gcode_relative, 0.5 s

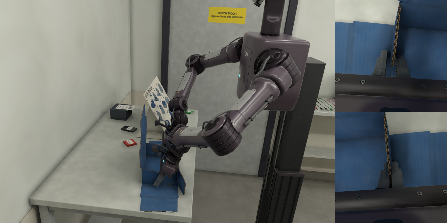R 473 -118 21, 44 2 -90, 4 -100 0, 2. L 468 120 18, 45 3 -89, 5 -100 0, 15. Base. Camera 407 1116 742, 2 -93 -37, -100 -4 3

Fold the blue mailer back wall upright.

T1 G91 G1 X0.2 Y-0.4 Z-3.0 A0.0 B0.0 C0.0 S0.4
T2 G91 G1 X-0.1 Y-0.7 Z22.0 A0.0 B0.0 C0.0 S24.1
